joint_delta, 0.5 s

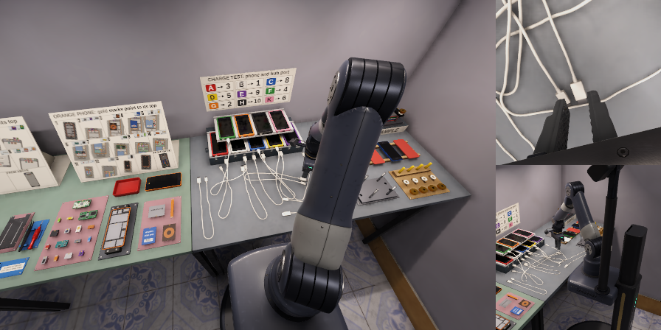R joints 27 45 94 0 41 91, 448 -194 56, 0 1 -100, 89 -47 0, 23. Torso joints 567. Base. Head -11 52. Camera 15 139 735, 60 -12 -79, -19 -98 0

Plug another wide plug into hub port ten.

R472546499500455516500 B500500500 E500500
